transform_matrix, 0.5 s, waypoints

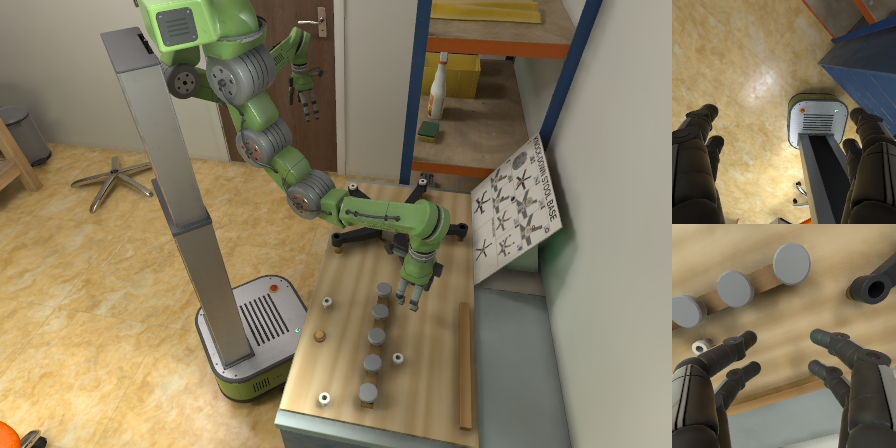R 302 -611 114, 1 1 -100, 87 50 1, 52, tips 18 -34 146, 18 34 147, -18 34 147, -18 -34 146. L 427 274 164, 0 0 -100, 0 -100 0, 126, tips 18 74 147, 18 -74 147, -18 -74 147, -18 74 147. Base. Camera -169 -1098 991, 33 64 -70, 88 -48 -2
right matrix: -0.495 0.869 0.006 0.302 0.869 0.495 0.010 -0.611 0.006 0.010 -1.000 0.114; gripper: 0.052; thumb: 0.018 -0.034 0.146; index: 0.018 0.034 0.147; middle: -0.018 0.034 0.147; ring: -0.018 -0.034 0.146
left matrix: 1.000 0.000 -0.002 0.427 0.000 -1.000 0.000 0.274 -0.002 0.000 -1.000 0.164; gripper: 0.126; thumb: 0.018 0.074 0.147; index: 0.018 -0.074 0.147; middle: -0.018 -0.074 0.147; ring: -0.018 0.074 0.147
base: 0.000 0.000 0.000

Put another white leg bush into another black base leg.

right matrix: -0.495 0.869 0.000 0.215 0.869 0.495 -0.002 -0.709 -0.002 -0.001 -1.000 0.100; thumb: 0.018 -0.034 0.147
left matrix: 1.000 0.000 -0.002 0.427 0.000 -1.000 0.001 0.274 -0.002 -0.001 -1.000 0.164
